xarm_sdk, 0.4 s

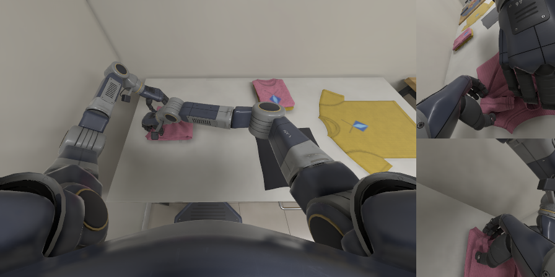R 461 254 848, 5 13 -99, 34 93 14, 47, tips 15 16 125, 21 77 126, 4 78 125, -12 78 122, -27 81 109. L 597 254 849, 0 5 -100, -17 98 5, 47, tips 15 -16 124, 21 -78 125, 4 -78 125, -12 -78 122, -28 -80 109. Base. Head 0 60. Camera 101 0 1407, 50 0 -87, 0 -100 0
right.set_servo_cartesian([461.0, 254.1, 848.1, 171.9, 0.0, 159.9])
right.set_gripper_position(413)
right.move_thumb(15.4, 15.9, 124.8)
right.move_index(20.8, 77.1, 125.9)
right.move_middle(4.3, 78.0, 125.4)
right.move_ring(-12.4, 78.4, 122.0)
right.move_little(-27.4, 80.5, 108.8)
left.set_servo_cartesian([597.2, 253.9, 848.7, 177.1, 0.2, -170.1])
left.set_gripper_position(416)
left.move_thumb(14.9, -15.7, 124.2)
left.move_index(21.0, -77.8, 124.9)
left.move_middle(3.8, -77.6, 125.3)
left.move_ring(-12.3, -78.0, 121.6)
left.move_little(-27.7, -80.2, 109.2)
base.move(0.0, 0.0, 0.0)
head.move(-0.1, 60.1)

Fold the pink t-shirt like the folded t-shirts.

right.set_servo_cartesian([461.2, 275.9, 847.9, 172.0, 0.0, 159.9])
right.set_gripper_position(417)
right.move_thumb(15.3, 16.0, 124.8)
right.move_index(20.8, 77.2, 125.9)
right.move_middle(4.4, 77.9, 125.4)
right.move_ring(-12.4, 78.5, 121.9)
right.move_little(-27.4, 80.6, 108.8)
left.set_servo_cartesian([597.3, 276.0, 847.8, 177.2, 0.2, -170.1])
left.set_gripper_position(418)
left.move_thumb(15.0, -15.5, 124.4)
left.move_middle(3.7, -77.5, 125.3)
left.move_ring(-12.2, -78.1, 121.6)
left.move_little(-28.0, -80.7, 109.5)
head.move(0.0, 59.9)
